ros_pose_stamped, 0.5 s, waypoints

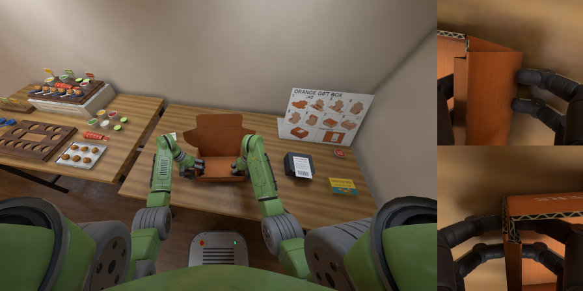R 433 -124 872, -3 6 -100, 0 100 6, 6, tips 18 -12 127, 18 10 126, -18 10 126, -18 -12 127. L 429 107 871, -17 -48 -86, -14 88 -46, 17, tips 18 13 129, 18 -20 129, -18 -27 129, -18 9 126. Base. Head 0 54. Camera 98 -1 1596, 58 0 -81, 0 -100 0
right_pose: {position: {x: 0.4326, y: -0.1244, z: 0.8725}, orientation: {x: 0.001, y: -0.999, z: -0.028, w: 0.017}}
right_gripper: {position: 0.0057}
right_thumb: {thumb_x: 0.0180, thumb_y: -0.0119, thumb_z: 0.1270}
right_index: {index_x: 0.0184, index_y: 0.0098, index_z: 0.1259}
right_middle: {middle_x: -0.0184, middle_y: 0.0102, middle_z: 0.1265}
right_ring: {ring_x: -0.0184, ring_y: -0.0115, ring_z: 0.1265}
left_pose: {position: {x: 0.4294, y: 0.1075, z: 0.8711}, orientation: {x: 0.047, y: -0.964, z: 0.243, w: 0.099}}
left_gripper: {position: 0.0169}
left_thumb: {thumb_x: 0.0181, thumb_y: 0.0129, thumb_z: 0.1289}
left_index: {index_x: 0.0184, index_y: -0.0200, index_z: 0.1289}
left_middle: {middle_x: -0.0184, middle_y: -0.0265, middle_z: 0.1291}
left_ring: {ring_x: -0.0184, ring_y: 0.0089, ring_z: 0.1262}
base: {forward: 0.0000, left: 0.0000, turn_left: 0.000}
head: {pan: -0.001, tilt: 0.950}

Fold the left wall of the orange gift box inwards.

right_pose: {position: {x: 0.4333, y: -0.1249, z: 0.8711}, orientation: {x: 0.002, y: -0.999, z: -0.030, w: 0.019}}
right_gripper: {position: 0.0000}
right_thumb: {thumb_x: 0.0190, thumb_y: -0.0103, thumb_z: 0.1264}
right_index: {index_x: 0.0174, index_y: 0.0025, index_z: 0.1229}
right_middle: {middle_x: -0.0194, middle_y: 0.0023, middle_z: 0.1226}
right_ring: {ring_x: -0.0194, ring_y: -0.0024, ring_z: 0.1206}
left_pose: {position: {x: 0.4257, y: 0.1061, z: 0.8604}, orientation: {x: 0.041, y: -0.958, z: 0.257, w: 0.125}}
left_gripper: {position: 0.0157}
left_thumb: {thumb_x: 0.0181, thumb_y: 0.0134, thumb_z: 0.1284}
left_index: {index_x: 0.0184, index_y: -0.0187, index_z: 0.1283}
left_middle: {middle_x: -0.0184, middle_y: -0.0206, middle_z: 0.1281}
left_ring: {ring_x: -0.0184, ring_y: 0.0097, ring_z: 0.1286}
base: {forward: 0.0003, left: 0.0000, turn_left: 0.000}
